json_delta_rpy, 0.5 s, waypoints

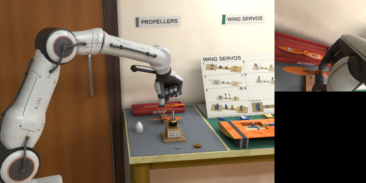R 665 332 62, 4 4 -100, 61 79 5, 4, tips 24 48 155, 25 83 157, 9 64 91, -14 60 81, -31 59 73. Camera 189 -828 517, 27 92 -29, 96 -30 -3

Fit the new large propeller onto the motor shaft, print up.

{"arm": {"position": {"x": -15.2, "y": -66.1, "z": 69.0}, "rotation": {"roll": -0.1, "pitch": 0.1, "yaw": 0.0}, "grip": 0.00, "thumb": {"thumb_x": 0.6, "thumb_y": 4.3, "thumb_z": -1.7}, "index": {"index_x": 0.7, "index_y": -4.2, "index_z": -2.0}, "middle": {"middle_x": 0.0, "middle_y": 0.4, "middle_z": -0.9}, "ring": {"ring_x": -0.1, "ring_y": 0.5, "ring_z": -1.1}, "little": {"little_x": 1.0, "little_y": 0.0, "little_z": -0.8}}}
